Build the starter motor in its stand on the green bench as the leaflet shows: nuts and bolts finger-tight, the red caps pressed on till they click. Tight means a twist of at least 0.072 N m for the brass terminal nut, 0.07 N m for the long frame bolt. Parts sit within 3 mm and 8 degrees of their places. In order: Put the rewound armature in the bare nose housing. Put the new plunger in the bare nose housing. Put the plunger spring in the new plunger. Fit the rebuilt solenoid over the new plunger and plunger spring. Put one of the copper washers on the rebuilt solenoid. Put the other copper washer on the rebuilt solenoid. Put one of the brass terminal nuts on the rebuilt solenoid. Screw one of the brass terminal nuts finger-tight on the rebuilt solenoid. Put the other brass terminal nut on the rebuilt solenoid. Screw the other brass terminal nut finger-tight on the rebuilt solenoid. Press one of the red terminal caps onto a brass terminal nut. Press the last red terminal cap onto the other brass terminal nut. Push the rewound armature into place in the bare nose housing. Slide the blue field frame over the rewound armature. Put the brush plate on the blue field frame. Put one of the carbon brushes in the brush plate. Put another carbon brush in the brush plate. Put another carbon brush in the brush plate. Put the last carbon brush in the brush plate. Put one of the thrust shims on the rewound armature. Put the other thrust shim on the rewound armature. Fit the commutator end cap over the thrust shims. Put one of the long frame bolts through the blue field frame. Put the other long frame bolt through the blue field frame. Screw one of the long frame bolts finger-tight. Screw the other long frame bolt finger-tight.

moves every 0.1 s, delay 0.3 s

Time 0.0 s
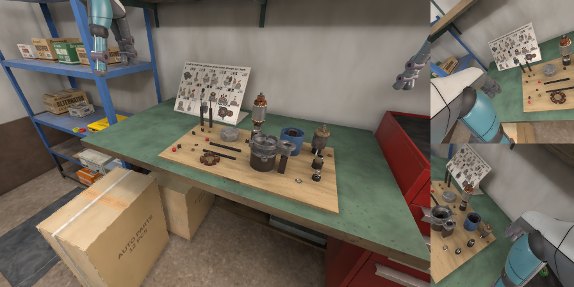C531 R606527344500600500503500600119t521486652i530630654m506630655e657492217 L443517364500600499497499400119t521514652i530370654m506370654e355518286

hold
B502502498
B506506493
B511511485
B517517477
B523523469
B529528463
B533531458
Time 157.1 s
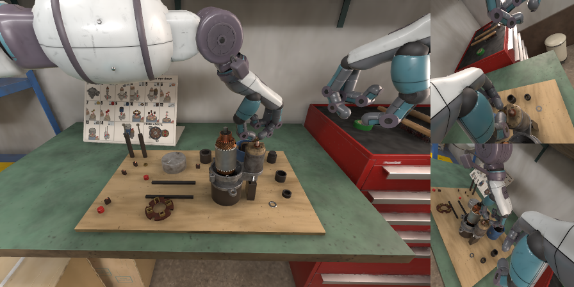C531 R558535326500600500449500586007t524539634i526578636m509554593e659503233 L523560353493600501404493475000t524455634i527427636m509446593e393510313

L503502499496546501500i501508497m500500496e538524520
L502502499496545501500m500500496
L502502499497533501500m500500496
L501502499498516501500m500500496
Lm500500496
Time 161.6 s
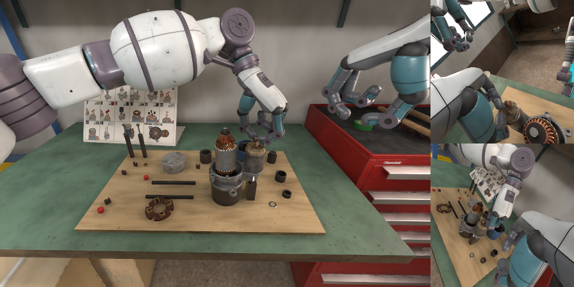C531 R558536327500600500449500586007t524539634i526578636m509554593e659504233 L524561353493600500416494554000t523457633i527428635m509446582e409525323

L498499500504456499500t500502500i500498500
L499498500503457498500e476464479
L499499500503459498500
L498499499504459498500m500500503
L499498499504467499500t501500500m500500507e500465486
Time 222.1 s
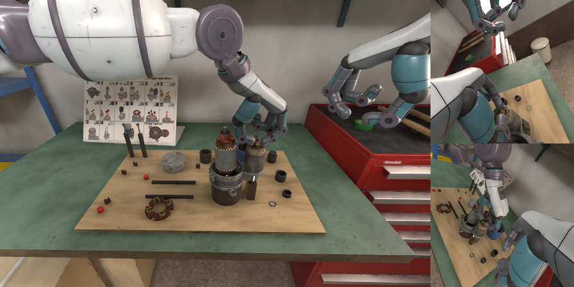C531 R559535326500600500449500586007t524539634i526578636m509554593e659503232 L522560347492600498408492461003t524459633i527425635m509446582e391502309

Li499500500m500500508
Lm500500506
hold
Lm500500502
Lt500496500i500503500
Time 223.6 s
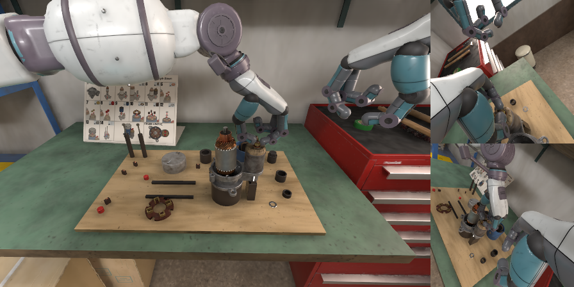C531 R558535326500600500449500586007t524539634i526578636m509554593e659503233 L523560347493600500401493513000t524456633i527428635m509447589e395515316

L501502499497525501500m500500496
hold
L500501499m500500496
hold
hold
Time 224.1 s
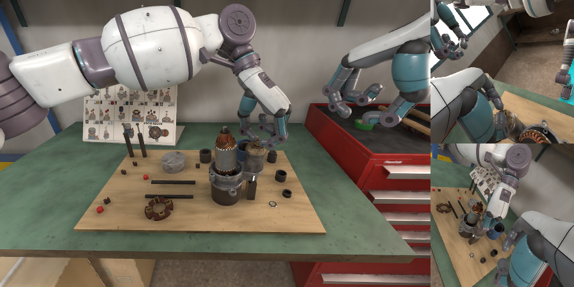C531 R558535326500600500449500586007t524539634i526578636m509554593e659503232 L523560347493600500422495562000t523456633i527428635m509447583e408524322

Lt502491496m500499498
L500501500t501494498i501505498m500499499
L500501500500498500500t500499500i500501500m500500501e499496499
L500501500501492500500t500501500i500499500e491494496
L499501500502478500500
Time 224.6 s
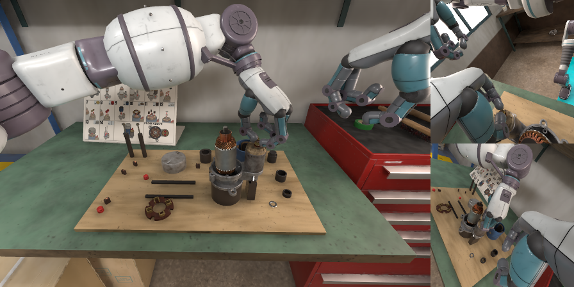C531 R558535326500600500449500586007t524539634i526578636m509554593e659503232 L523560347493600500422495562000t523456633i527428635m509446580e409524323

L498501500503465500500t500501500i500498500e468483485
L497500500503458499500t501502500i500498500
L497499500503456499500i500498500e466470478
L498498500504456499500t500502500
L499498500504457499500t500501500e482459478
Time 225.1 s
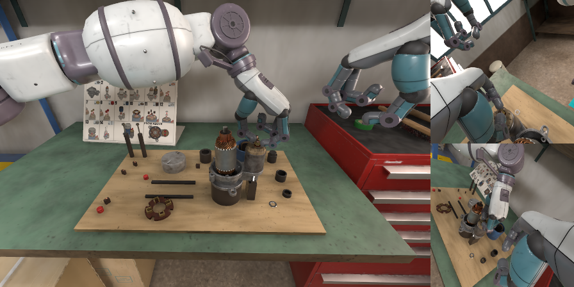C531 R558535326500600500449500586007t524539634i526578636m509554593e659503232 L523560347492600499403492524001t523458633i527426635m509446581e399517318

L499499500504459499500
L499499500504460499500e499456481
L499498500503471499500t500499500
L500498500502486499500
hold
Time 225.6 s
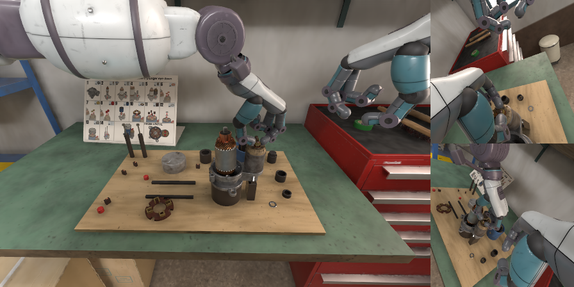C531 R559535327500600500449500586007t524539634i526578636m509554593e659503233 L522561347492600498413492452003t524459633i527425636m509446581e392498308

Li500499500m500500506
Lt500501500m500500508
Lm500500508
Lt500498500i500503500m500499507
L500500500500502500500t500495500i500505500
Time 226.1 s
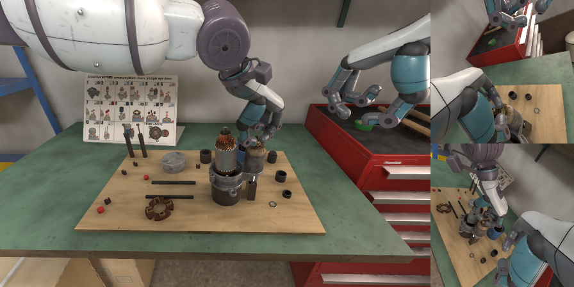C531 R558535326500600500449500586007t524539634i526578636m509554593e659503232 L522560347493600499419494441003t524459633i527424636m509447586e392494306

L501500500500508500500i500505500
L501501500499521500500t500496500i500500499e498518507
L501501500498533500500t500501500i500499499
L500501501497539500500t501499499i501504498m500500499
L501501501496541500500t501496497i501508497m500501496
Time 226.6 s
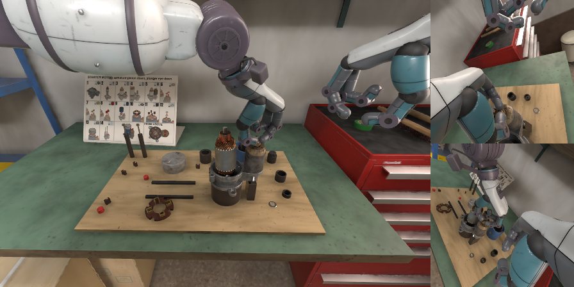C531 R558535327500600500449500586007t524539634i526578636m509554593e659503233 L522560347493600500412493453000t524455633i527427636m509446593e392497308

L502502501496543501500t501495497e519537521
L502502500496545501500t501493497i501508497m500500496
L502502499496545501500m500500496e534529521
L502502499495544501500t502492496i502508496m500500496
L502502500497530501500m500500496e531511513
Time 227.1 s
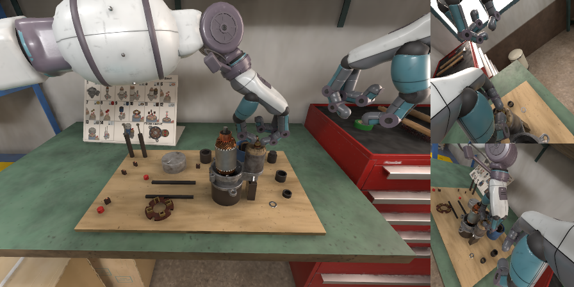C531 R558535326500600500449500586007t524539634i526578636m509554593e659503233 L523560347493600501403493524000t523456633i527428635m509446589e398516317

L501502500498513501500
Li501507497m500500496
hold
Lt501493497i500505498
L500501500500499501500t500497499i500502499m500500501
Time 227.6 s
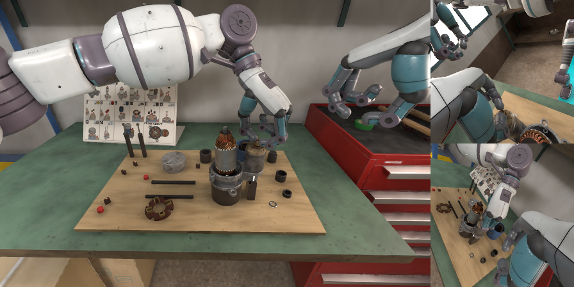C531 R558535326500600500449500586007t524539634i526578636m509554593e659503233 L523560347493600500422495562000t524457633i528429635m509446583e408522322

L500501500500495500500t500501500i501500500m500500502
L499501500501482500500i500499500m500500502
L498501500503468500500t500501500i500498500e471486487
L498500500504459500500t501502500
L498499500504456499500t500502500i500498500e466469478
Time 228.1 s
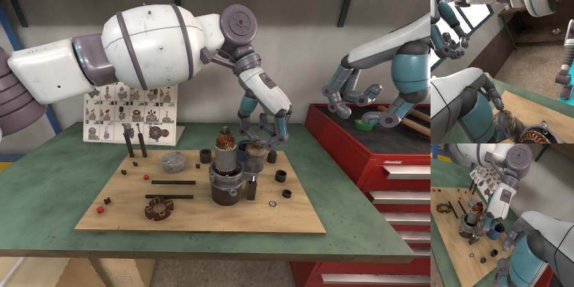C531 R558535326500600500449500586007t524539634i526578636m509554593e659503232 L523560347493600499416494554000t523458633i528429635m509446583e406521321

L498499500503456499500t500502500
L498498500503457499500t500501500i500498500m500500501e480459477
L499499500504458499500t500499500i500499500
L499498500504459499500t500499500e497454479
L499499499504467498500m500500503
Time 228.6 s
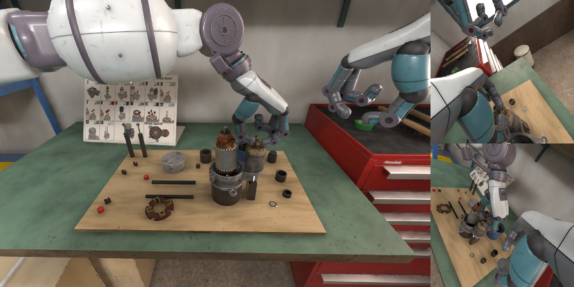C531 R559535326500600500449500586007t524539634i526578636m509554593e659503233 L523561347491600499402491483003t524460633i528426635m509446584e393506312

L500498499503482499500i499499500m500500506
L499500500m500500507
hold
Lm500499503
hold
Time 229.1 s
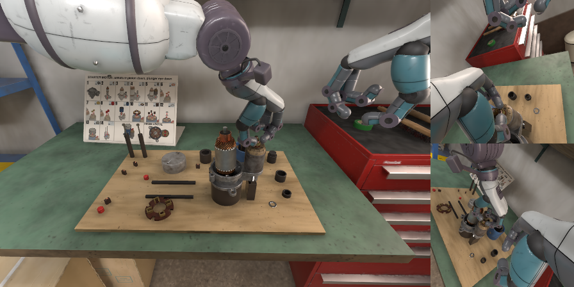C531 R558535326500600500449500586007t524539634i526578636m509554593e659503233 L522560347493600500419494441003t524459633i527425635m509446590e393492306

Lt500499500i500501500
L501500500500501500500t500495500i500504500
L500500500499504500500
L500501500498516500500t500496500i500504500e496514505
L500501500498528500500t500497500i500499500
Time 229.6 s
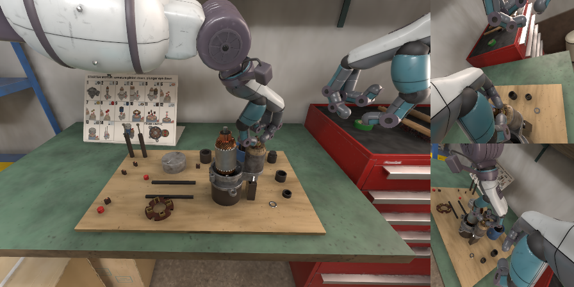C531 R558535326500600500449500586007t524539634i526578636m509554593e659503233 L522560347493600500419494442001t524458633i527426635m509445593e393492306

L501501501497537500500t501500499i501502499
L501501501497540500500t501497497i501505497m500500497
L502502501496542500500t501494496i501509496m500501496e515542522
L502502500496544500500
L502502499496545501500t501492497m500500496e532532522
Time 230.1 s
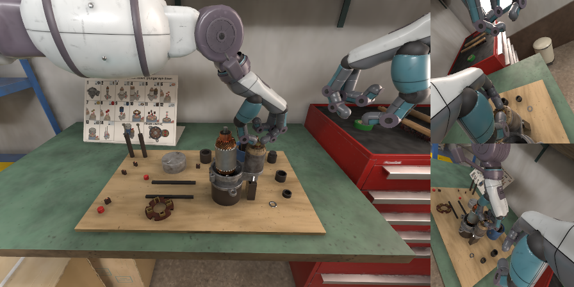C531 R558535326500600500449500586007t524539634i526578636m509554593e660503233 L523560347493600500401493487000t524455633i527427635m509445592e393507312

L502502499496546501500m500500496e540523521
L503502499497537501500t502492496m500500496
L502502499498519501500m500500496
L501502499499505501500
Li501506497m500500496
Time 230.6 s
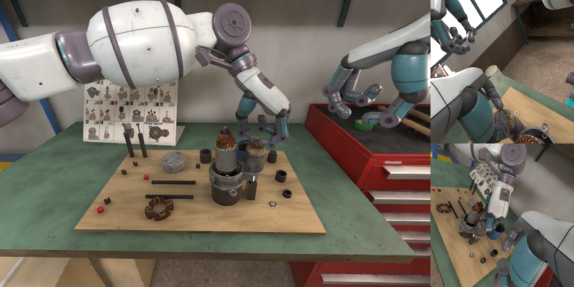C531 R558535326500600500449500586007t524539634i526578636m509554593e659503232 L523560347494600500419495558000t524456633i527428635m509446585e407521321

hold
Lm500499497
Lt501495498i501503499m500499500
L500501500500498501500t500499500i500500501m500500502
L499501500501488501500t500501500i500499500
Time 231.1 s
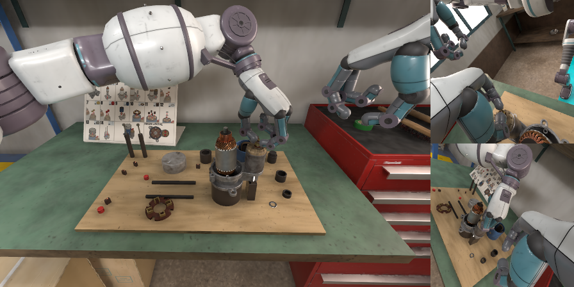C531 R558535327500600500449500586007t524539634i526578636m509554593e659503233 L524560347493600500422495562000t524456633i527428635m509446580e408522322

L499501500502473500500e475488489
L498500500503462500500t500502500i499498500
L497499500503456499500t500502500e466471479
L498499500503455499500i500498500
L498499500504456499500m500500502e477459476
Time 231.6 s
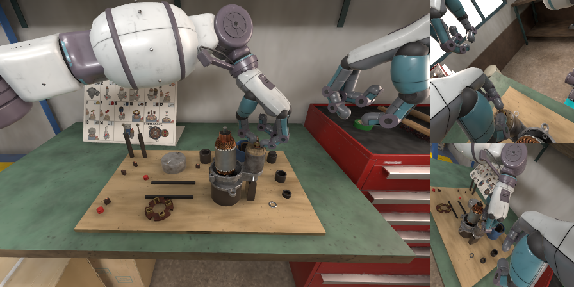C531 R559535327500600500449500586007t524539634i526578636m509554593e659503232 L523561347492600500406492534001t524458633i527427635m509446582e401517319

L499499500504458499500
L499498500504459499500e494454478
L499499500504463498500
L500499499503476499500m500500501e504470487
L500500499502490499500m500500505
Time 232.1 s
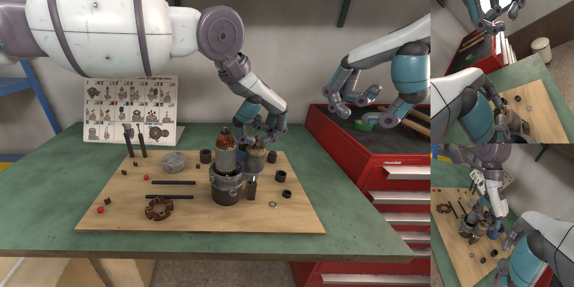C531 R559535327500600500449500586007t524539634i526578636m509554593e659503233 L522561347492600498409492460003t524459633i527425635m509446584e392498308

Lm500500507
Li500499500m500500506
Lm499500504
Lt501500500
Lt501496500i500503501m500500502
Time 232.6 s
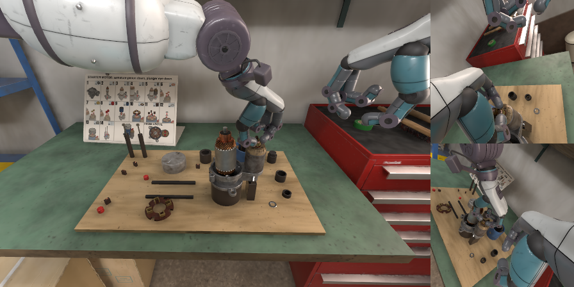C531 R558535326500600500449500586007t524539634i526578636m509554593e659503232 L522561347493600500419494442003t523459633i527425635m509446590e393490305

L500500500500502500500t500495500i500504501e498508503
L500500501499509501500t500495500i500505500e495525510
L500501501498521501500t500496500i500501499
L500502501497530500500t500497500i500500499
L501502501497536500500t501499498i501504498m500500499
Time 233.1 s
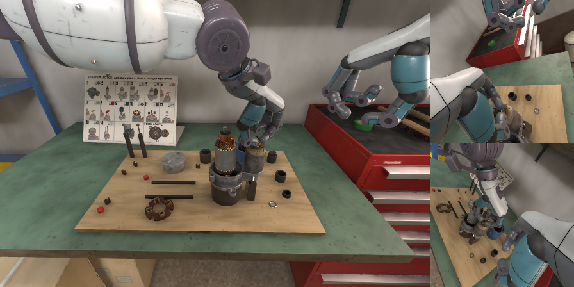C531 R558535326500600500449500586007t524539634i526578636m509554593e659503233 L522560347493600500416494446000t524455633i527427636m509446593e392494307

L501501500497540500500t501497497i502507497m500500496e510539519
L502502499496543500500t501494496i502510496
L502502499496544500500m500500496e527532521
L502502499496545501500t501492496m500500496
L503502499496545501500m500500496
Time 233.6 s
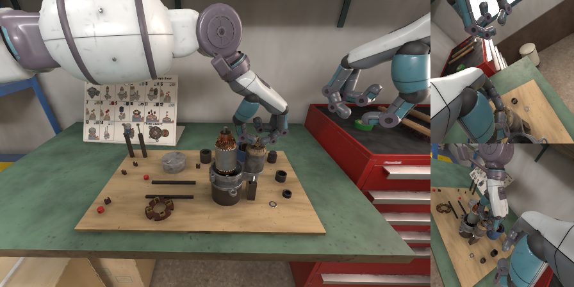C531 R558535327500600500449500586007t524539634i526578636m509554593e659503233 L523560347493600500400493506000t524456633i528428635m509446590e394514315

L503502499497532501500m500500496e531514513
Lm500500496
hold
Lm500500496
L500501500500500501500
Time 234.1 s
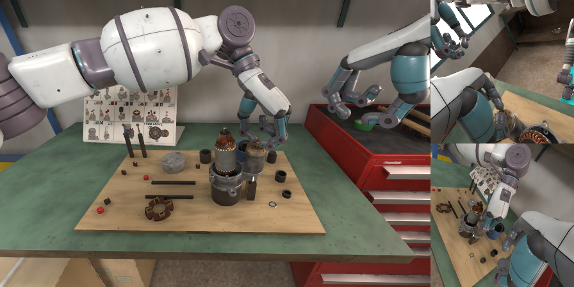C531 R558536327500600500449500586007t524539634i526578636m509554593e659503232 L524560347494600500421495562000t524456633i527429635m509446584e408523322

hold
Li501507497m500499498
Lt501495498i501504499m500499499
L500501499500498500500t500499500i500501500m500500501
L500502499500490500500t500501500i500499500
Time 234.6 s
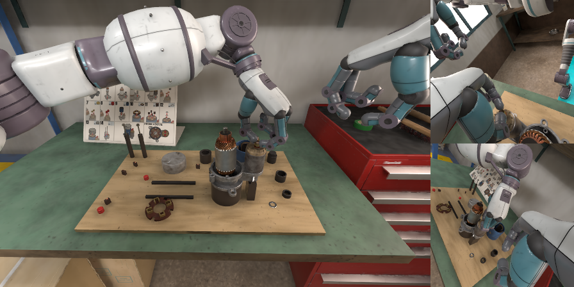C531 R558536327500600500449500586007t524539634i526578636m509554593e659503233 L523560347493600500421494562000t524456633i527429635m509445580e409523323

L499502500502475500500
L498501501503463500500t501501500i500498500e467481484
L497499500503457500500t501502500i500498500
L498498499503455499500t500503500i499497500e467466477
L498498500504456498500t500502500
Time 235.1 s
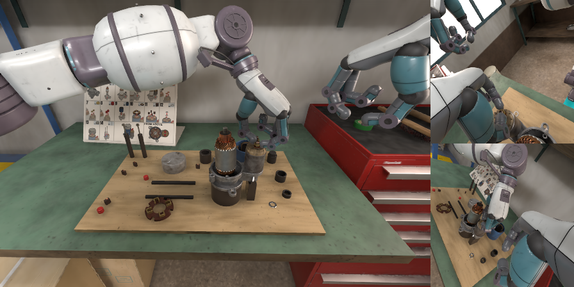C531 R559535326500600500449500586007t524539634i526578636m509554593e659503232 L523561347492600500407492536001t524457633i528427635m509445580e401520319

L498498500504458498500i500499500
L499499500504459499500t500499500m500501505e494457480
L500499500504461499500m500501507
L500498499503474499500m500500507
L500499499502489499500i499500500m500499506
